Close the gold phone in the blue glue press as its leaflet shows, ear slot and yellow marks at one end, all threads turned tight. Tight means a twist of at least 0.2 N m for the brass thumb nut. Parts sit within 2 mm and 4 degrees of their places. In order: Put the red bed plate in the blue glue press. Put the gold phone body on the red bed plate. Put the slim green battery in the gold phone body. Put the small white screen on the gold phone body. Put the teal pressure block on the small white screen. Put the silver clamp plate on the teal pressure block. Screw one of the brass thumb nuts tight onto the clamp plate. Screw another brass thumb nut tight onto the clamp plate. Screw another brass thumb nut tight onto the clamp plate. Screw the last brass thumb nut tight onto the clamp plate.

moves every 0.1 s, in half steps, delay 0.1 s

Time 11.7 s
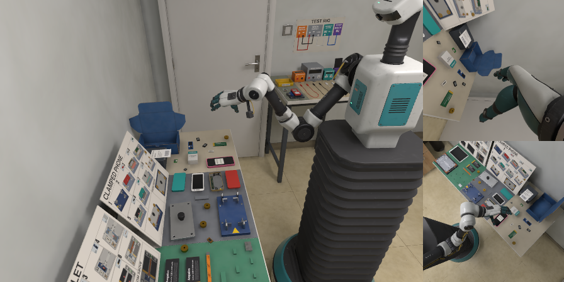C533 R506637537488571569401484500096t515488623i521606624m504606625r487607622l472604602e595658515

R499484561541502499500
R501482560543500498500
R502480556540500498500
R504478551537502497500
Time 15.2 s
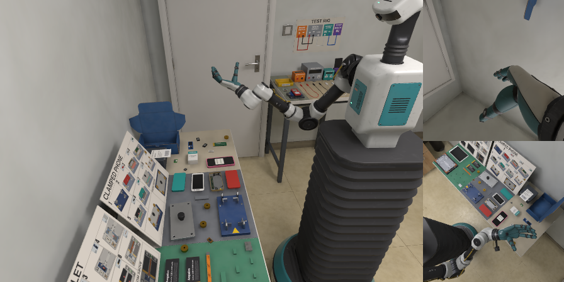C533 R510601577490420559404524516096t515488623i521606624m504606625r487607622l472604602e612661547

hold
hold
hold
hold
R502494499504500499500
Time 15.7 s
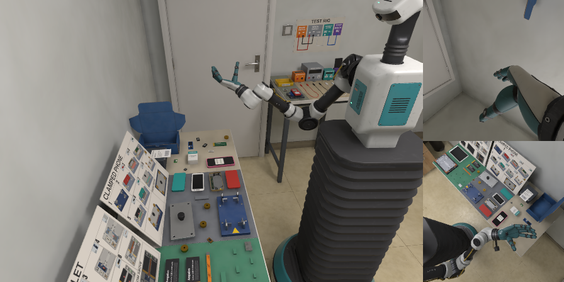C533 R510600576490420559404524516096t515488623i521606624m504606625r487607622l472604602e612661547

R502490496515502496500
R502484493531504490500
R501478489550506484500
R499474483566508479500
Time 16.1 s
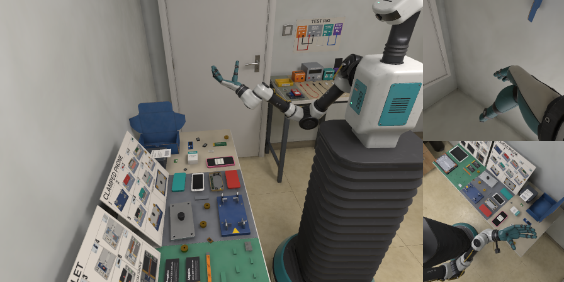C533 R510598575486411544406526523096t515488623i521606624m504606625r487607622l472604602e614661550

R496478474580512474500
R493488464595514470500
R490504454608514466500
R487524448617514464500
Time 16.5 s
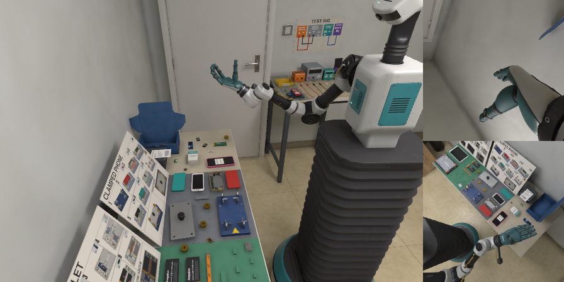C533 R508595568471404496413525543096t515488623i521606624m504606625r487607622l472604602e618659557

R487548448622514462500
R487572453630514461500
R493594467630510461500
R500610484628506462500
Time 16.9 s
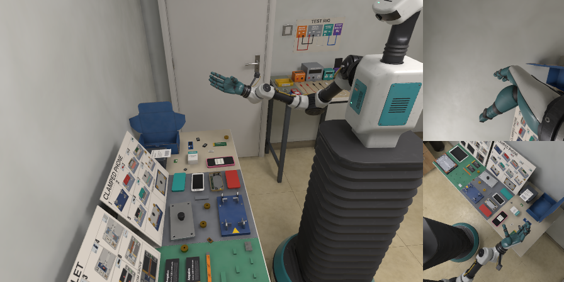C533 R504608557447447433422500562096t515488623i521606624m504606625r487607622l472604602e626653569

R510618502624504463500
R518618521617500464500
R525610536605496466500
R529594544591494468500
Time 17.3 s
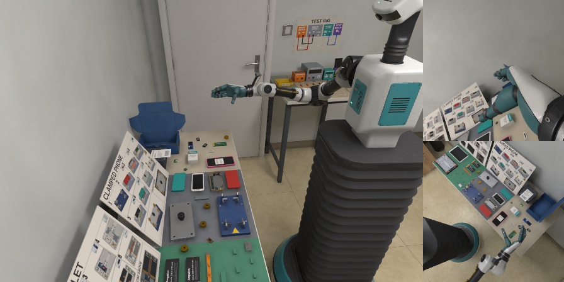C533 R507638560443533424418469548096t515488623i521606624m504606625r487607622l472604602e634643581

R529576546576494472500
R528560542562496477500
R521540534544496484500
R514520520525496489500
